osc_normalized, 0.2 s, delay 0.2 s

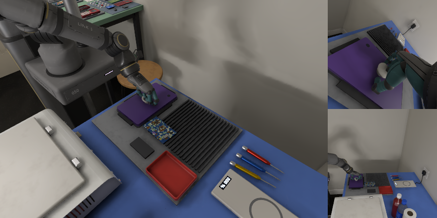R 413 101 22, 0 0 -100, 100 -5 0, 27, tips 14 12 91, 13 67 91, 5 36 63. Base. Camera 807 -229 501, -48 51 -71, 75 67 -3

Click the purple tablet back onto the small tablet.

[0.108, -0.050, 0.088, 0.000, 0.000, 0.014, 0.54, -0.001, 0.057, -0.006, 0.005, -0.052, -0.006, 0.000, -0.001, -0.010, 0.000, 0.000, 0.000]
